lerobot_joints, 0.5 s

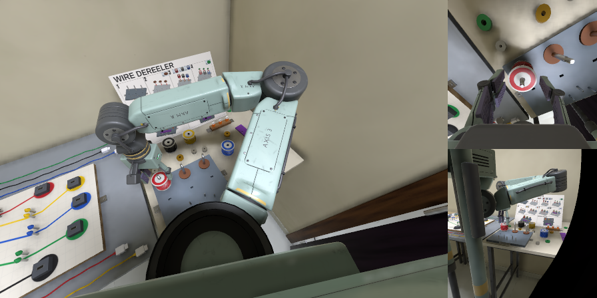R joints 39 105 -82 137 -74 85 -73, 498 171 863, 0 0 -100, -15 -99 0, 67. Torso joints 619. Base. Head -10 54. Camera 228 -12 1339, 58 -10 -81, -17 -99 0
{"j1.pos": 38.6, "j2.pos": 104.7, "j3.pos": -82.0, "j4.pos": 137.1, "j5.pos": -74.2, "j6.pos": 84.5, "j7.pos": -72.6, "grip.pos": 56, "t1.pos": 619.0, "forward.pos": 0.0, "left.pos": 0.0, "turn_left.pos": 0.0, "pan.pos": -9.5, "tilt.pos": 53.7}

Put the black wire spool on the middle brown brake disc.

{"j1.pos": 39.6, "j2.pos": 105.5, "j3.pos": -81.4, "j4.pos": 124.8, "j5.pos": -72.4, "j6.pos": 87.9, "j7.pos": -76.9, "grip.pos": 59, "t1.pos": 618.9, "forward.pos": -0.2, "left.pos": -0.1, "turn_left.pos": 0.0, "pan.pos": -9.5, "tilt.pos": 53.7}
